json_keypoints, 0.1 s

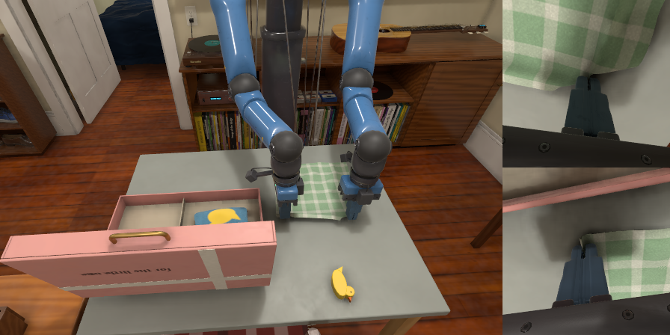R 567 -80 22, 9 3 -100, -100 1 -9, 2. L 584 105 22, 8 -3 -100, 2 100 -3, 1. Base. Camera 1067 -193 662, -74 3 -68, 6 100 -2
{"right": {"points": [556.8, -83.5, 141.2, 578.2, -80.5, 22.6, 556.0, -80.3, 20.7]}, "left": {"points": [574.0, 109.1, 141.2, 584.2, 115.8, 21.3, 583.8, 94.6, 22.0]}, "base": [0.0, 0.0, 0.000]}

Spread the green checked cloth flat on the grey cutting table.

{"right": {"points": [565.4, -84.4, 142.1, 586.6, -80.8, 23.7, 566.7, -80.6, 21.8]}, "left": {"points": [580.9, 109.0, 143.2, 592.7, 115.3, 23.5, 592.3, 95.3, 24.1]}, "base": [-0.1, 0.1, 0.000]}
